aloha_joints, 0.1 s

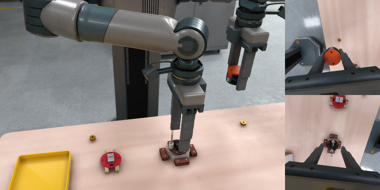R joints 95 4 -95 75 -84 87 -25, 645 66 64, -1 -1 -100, -100 -9 1, 69. L joints 100 52 -87 122 -79 96 -13, 501 252 133, -1 0 -100, 99 10 -1, 52. Torso joints 592. Camera 1161 -69 532, -83 7 -55, 8 100 0
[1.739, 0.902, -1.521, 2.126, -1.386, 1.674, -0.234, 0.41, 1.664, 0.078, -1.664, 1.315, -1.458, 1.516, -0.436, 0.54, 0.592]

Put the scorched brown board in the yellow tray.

[1.740, 0.900, -1.520, 2.126, -1.384, 1.674, -0.231, 0.33, 1.629, 0.078, -1.683, 1.319, -1.487, 1.484, -0.433, 0.54, 0.592]
